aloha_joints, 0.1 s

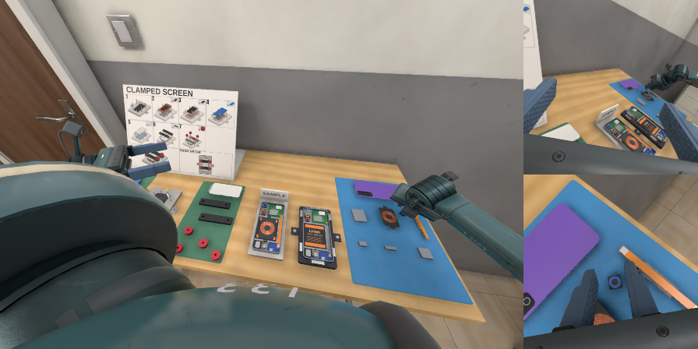R joints 64 22 -75 72 -147 70 68, 652 -150 37, 57 -13 -81, -23 -97 -1, 29. L joints -39 20 74 125 126 -73 132, 258 431 250, 87 -49 -7, -48 -86 17, 110. Torso joints 432. Base. Camera 98 45 513, 61 40 -68, 55 -84 0
[-0.680, 0.355, 1.284, 2.177, 2.200, -1.267, 2.296, 1.00, 1.114, 0.392, -1.308, 1.260, -2.567, 1.225, 1.179, 0.26, 0.432, 0.000, 0.000, 0.000]

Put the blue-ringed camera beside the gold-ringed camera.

[-0.680, 0.355, 1.283, 2.177, 2.200, -1.267, 2.296, 1.00, 1.102, 0.383, -1.313, 1.240, -2.580, 1.210, 1.189, 0.24, 0.432, 0.000, 0.000, 0.000]
